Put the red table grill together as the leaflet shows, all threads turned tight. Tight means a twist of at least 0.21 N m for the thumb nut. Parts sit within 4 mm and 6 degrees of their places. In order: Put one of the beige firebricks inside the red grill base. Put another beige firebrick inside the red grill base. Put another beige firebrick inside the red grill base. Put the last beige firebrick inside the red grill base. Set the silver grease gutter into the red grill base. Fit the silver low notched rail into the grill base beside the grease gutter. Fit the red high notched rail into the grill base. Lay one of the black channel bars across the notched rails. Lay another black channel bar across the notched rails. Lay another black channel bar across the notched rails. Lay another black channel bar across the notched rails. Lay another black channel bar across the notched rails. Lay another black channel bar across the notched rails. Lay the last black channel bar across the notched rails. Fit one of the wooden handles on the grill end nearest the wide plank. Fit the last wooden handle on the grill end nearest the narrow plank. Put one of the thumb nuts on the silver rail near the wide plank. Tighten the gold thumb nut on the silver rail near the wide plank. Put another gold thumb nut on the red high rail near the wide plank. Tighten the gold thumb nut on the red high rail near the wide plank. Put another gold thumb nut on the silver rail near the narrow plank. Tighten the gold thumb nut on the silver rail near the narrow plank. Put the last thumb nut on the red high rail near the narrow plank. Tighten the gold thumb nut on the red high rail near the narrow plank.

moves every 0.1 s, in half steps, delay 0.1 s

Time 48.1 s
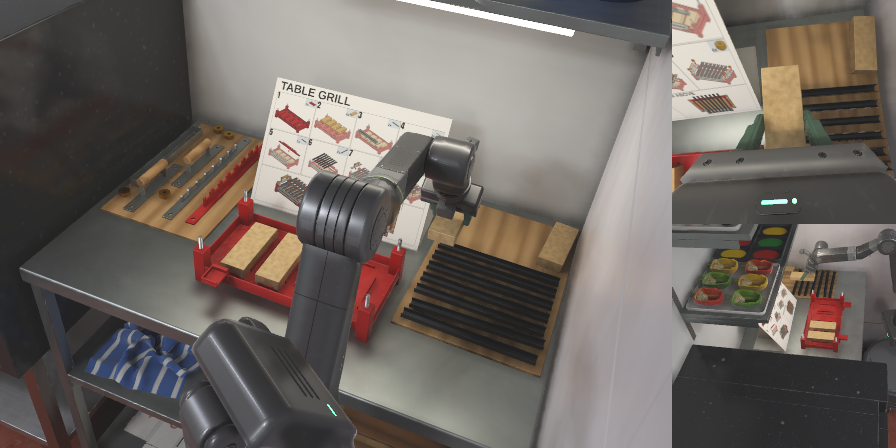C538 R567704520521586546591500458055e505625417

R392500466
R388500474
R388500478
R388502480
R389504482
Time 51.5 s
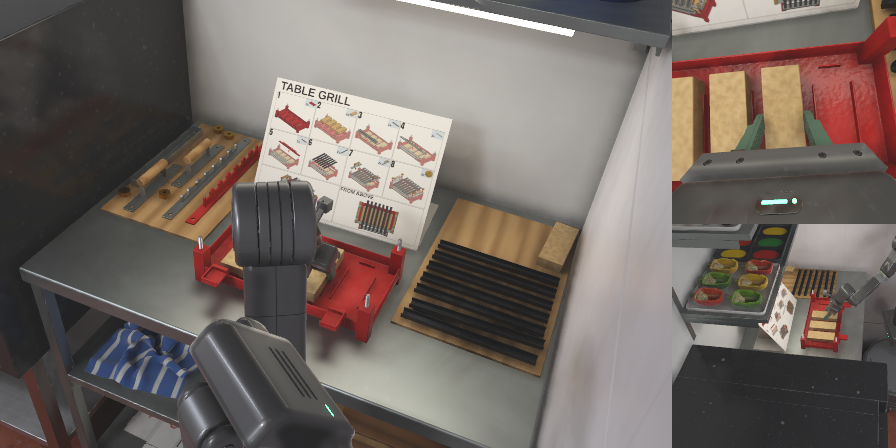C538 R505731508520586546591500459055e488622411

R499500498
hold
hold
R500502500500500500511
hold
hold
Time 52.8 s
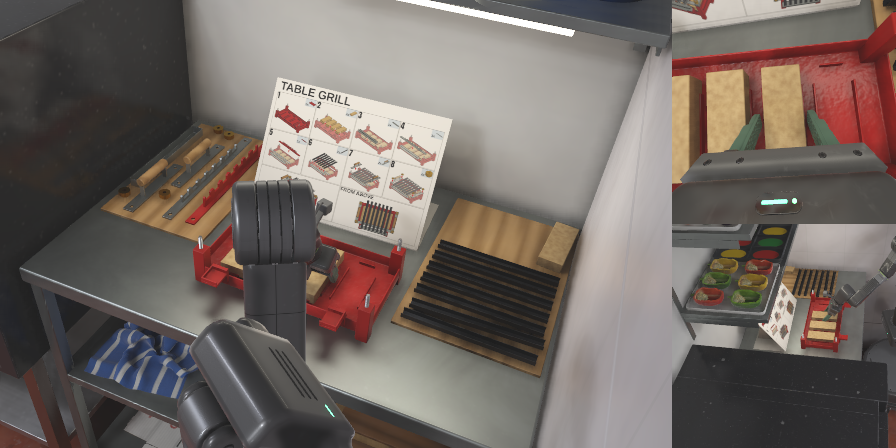C538 R505732508521586546591500459066e488622409

R518432471
R549432482499502498522
R578442495
R595456507497502497526
R602468517
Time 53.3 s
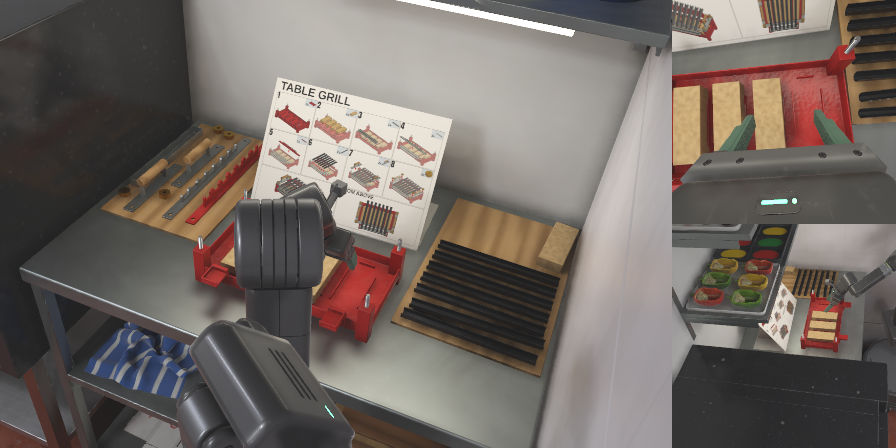C538 R516715503522586546591499458098e492619398

R604476521499504496504
R606480522499504496500
R606482522
R607482524499502496500
R607484524499504496500
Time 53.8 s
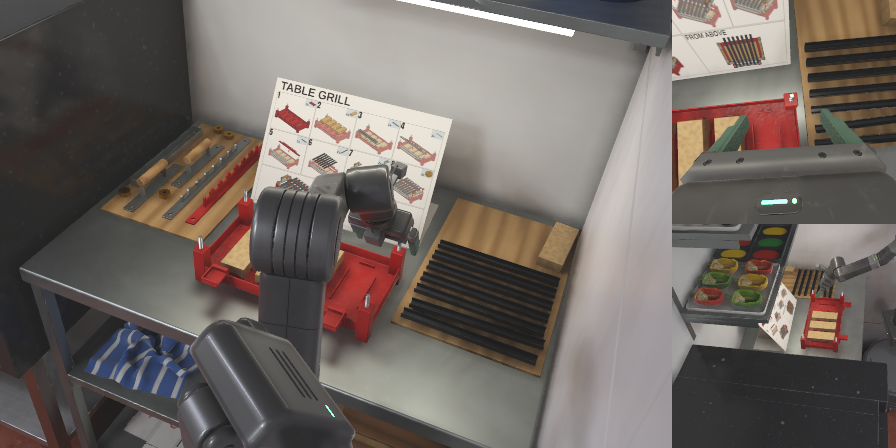C538 R545709509524587544590497456104e498621407

R605484524499504496500
R605484524499504496500
R607482524
R606482522499502496500
R604482523499504496500
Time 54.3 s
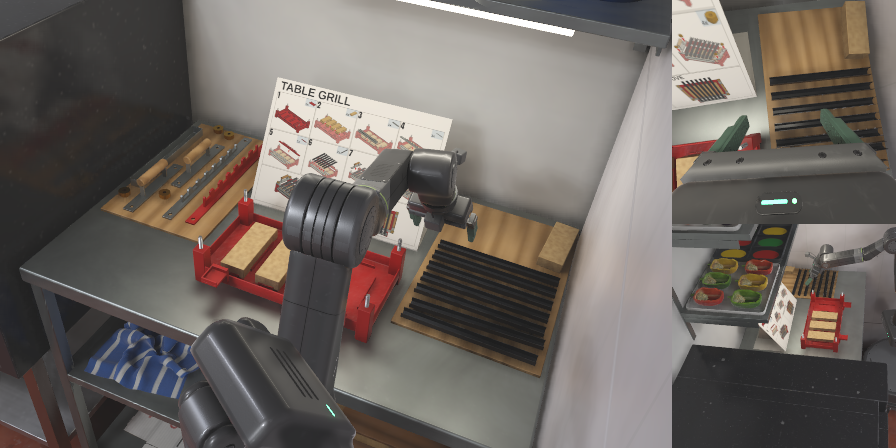C538 R574705516527587542589494454104e510627420

R602484523
R603488525499502496500
R606494526499502496500
R604502529501504496500
R600508530501504496500
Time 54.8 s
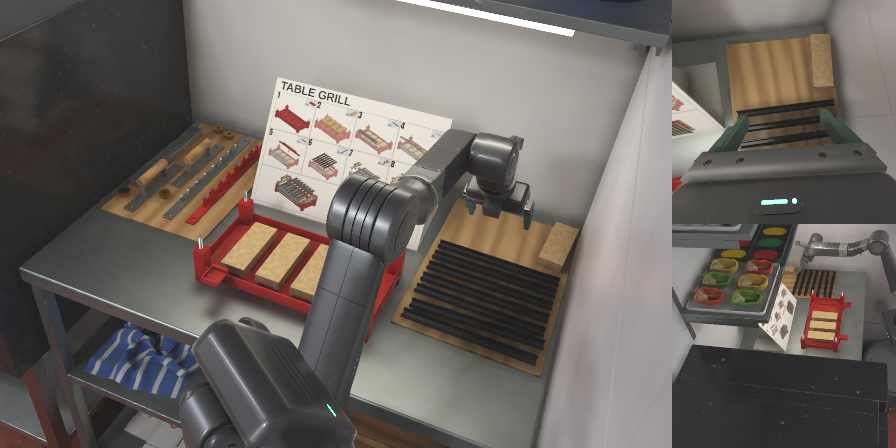C538 R602703524531587540587491452104e525638434

R595520534
R590534536499502496500
R575548536
R555552532501502496500
R535542522501502497500
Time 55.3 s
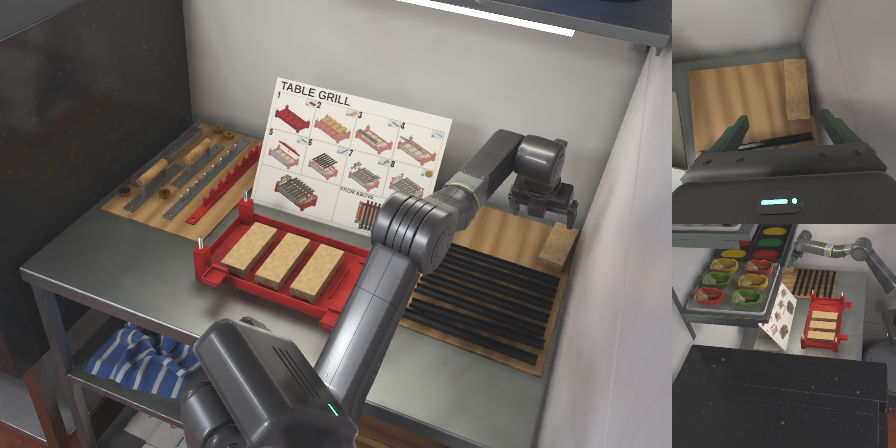C538 R626712534533586538586489451104e541656448

R515526514
R504514507
R501508504
hold
hold
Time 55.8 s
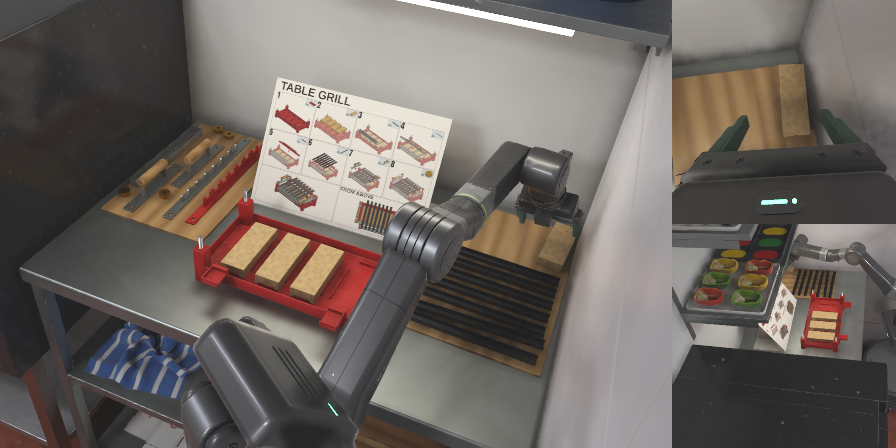C538 R630718537534586538586488450104e543661451

R497498499
hold
hold
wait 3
R495496497
hold
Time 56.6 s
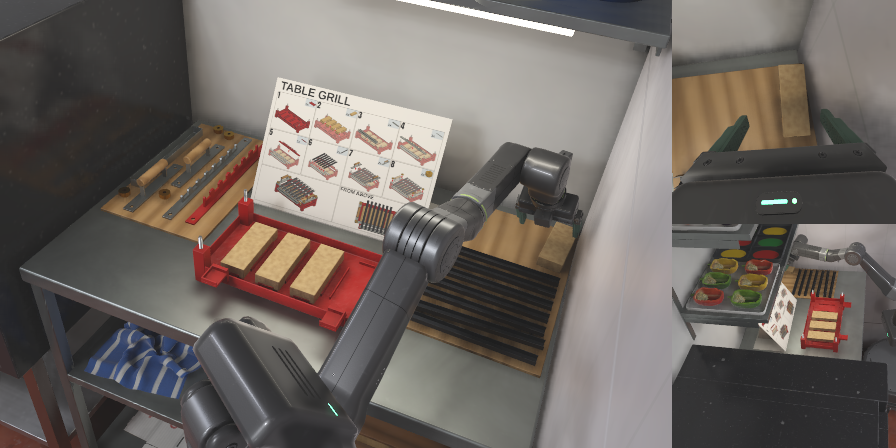C538 R630718537534586538586488450104e543661451

hold
hold
R508522510
R518544522
R523562526
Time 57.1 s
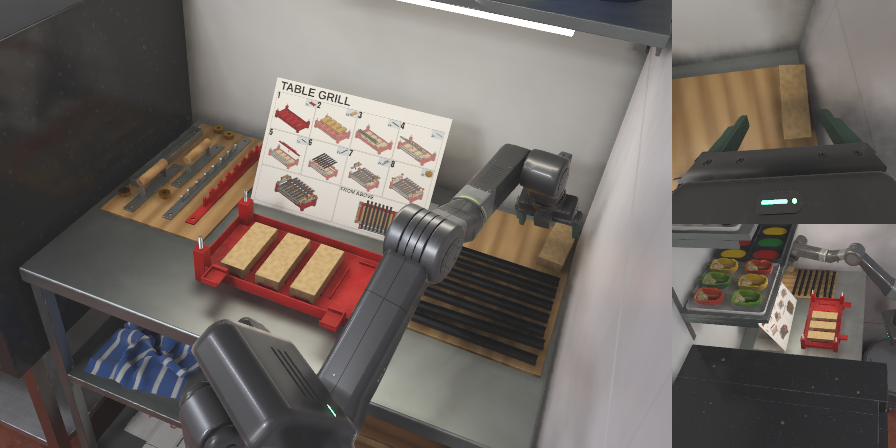C538 R632723539534586538586488450104e545665453

R523558524499500498500
R516544518
R508526512
R504510505
R501506502
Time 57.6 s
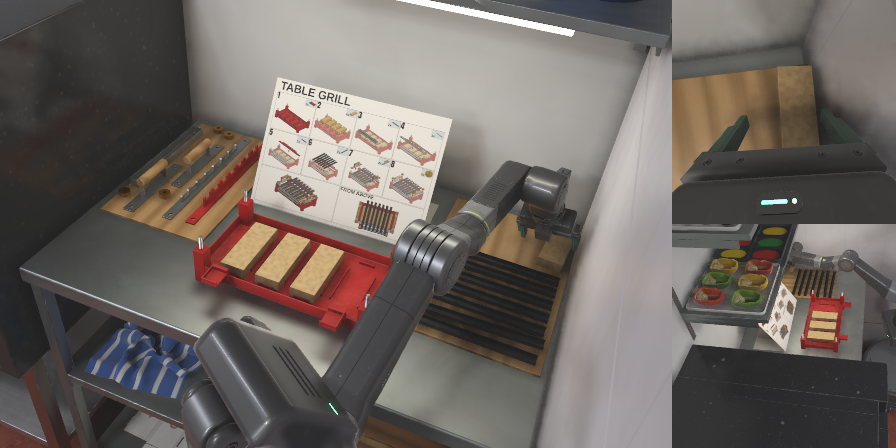C538 R636734544535586538586487450104e549675458

R500500500
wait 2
R497498499500500500460
R497498499500500500460
R497498499500500500460
hold
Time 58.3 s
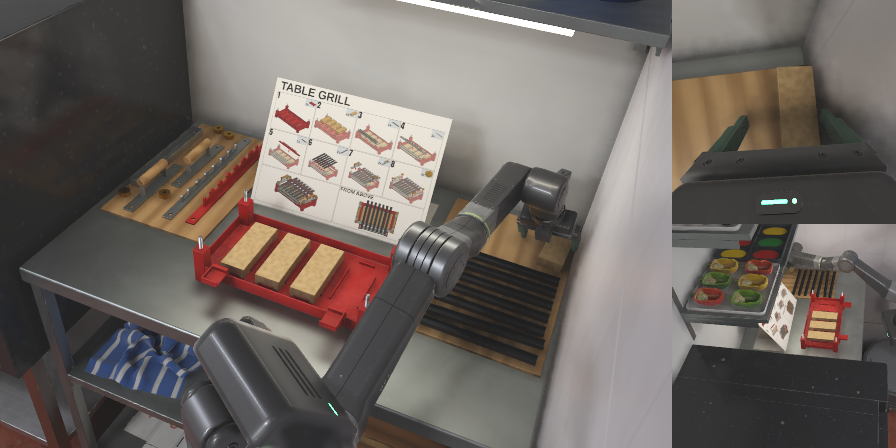C538 R637734544535586538586487450087e549676458

R497498499500500500460
R496498499500500500460
R497498499500500500460
R497498499500500500460
R497498499500500500460
